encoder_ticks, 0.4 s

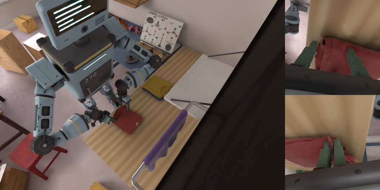R joints 73 49 -110 133 -160 50 16, 269 -96 801, 23 47 -85, -97 8 -22, 7. L joints 70 27 -100 128 -141 83 18, 259 38 809, 13 -17 -98, 99 7 12, 64. Torso joints 478. Base. Camera 809 -341 1854, -40 43 -81, 77 64 -4
2874,2607,792,3564,225,2617,2230,7,2849,2354,910,3500,441,2988,2248,64,478,0,0,2048

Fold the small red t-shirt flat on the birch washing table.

2873,2604,791,3559,227,2616,2230,7,2859,2303,909,3472,481,3051,2256,64,478,0,0,2048
